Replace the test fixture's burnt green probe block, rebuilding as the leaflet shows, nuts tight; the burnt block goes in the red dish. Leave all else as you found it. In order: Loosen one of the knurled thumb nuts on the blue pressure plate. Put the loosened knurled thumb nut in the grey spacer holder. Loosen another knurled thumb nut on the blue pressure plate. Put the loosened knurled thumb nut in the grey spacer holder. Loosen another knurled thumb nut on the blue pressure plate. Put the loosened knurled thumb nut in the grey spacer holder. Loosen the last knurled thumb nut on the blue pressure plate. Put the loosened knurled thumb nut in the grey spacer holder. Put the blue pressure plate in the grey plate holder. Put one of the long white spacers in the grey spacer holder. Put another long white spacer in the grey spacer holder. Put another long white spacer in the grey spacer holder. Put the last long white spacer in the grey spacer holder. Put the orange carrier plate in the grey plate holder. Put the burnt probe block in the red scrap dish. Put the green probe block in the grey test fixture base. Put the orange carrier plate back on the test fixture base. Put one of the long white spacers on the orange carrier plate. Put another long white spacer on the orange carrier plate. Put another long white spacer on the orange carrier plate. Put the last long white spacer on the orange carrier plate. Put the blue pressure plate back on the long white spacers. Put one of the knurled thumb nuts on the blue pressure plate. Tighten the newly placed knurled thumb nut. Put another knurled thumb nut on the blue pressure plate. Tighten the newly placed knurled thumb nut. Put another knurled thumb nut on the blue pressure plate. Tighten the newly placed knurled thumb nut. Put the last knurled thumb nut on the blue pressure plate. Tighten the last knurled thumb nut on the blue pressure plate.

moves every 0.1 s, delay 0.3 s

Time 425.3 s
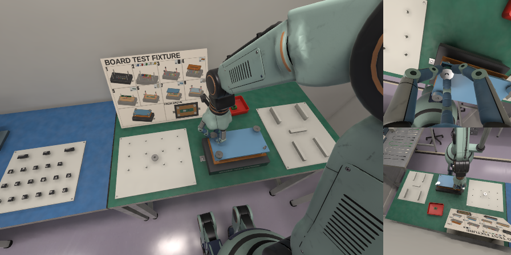C556 R519634329500600500599500485020t500482645i516509646m484509646e541513269 E490556

Rt500517491i476492486m516480486
R500499501500501500500t500520490i473492484m517478485
Rm517477485
R501499501500500500500t500510496i486495494m510490494
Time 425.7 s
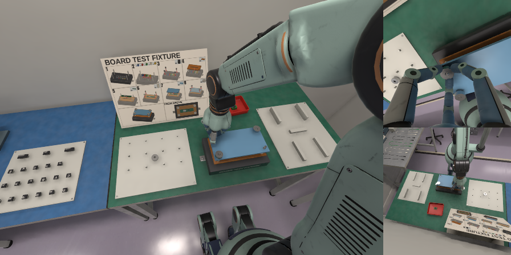C556 R519634329500600500570500428021t500481646i517507646m487513645e541513268 E490556

R501499501500499500500t500499500i500499500m501500500
R500498501500499500500t500498500i502501500m498501500
R500498500500498500500t500496500i504502500m497502500
R500494500t500492500i508505500m492502500
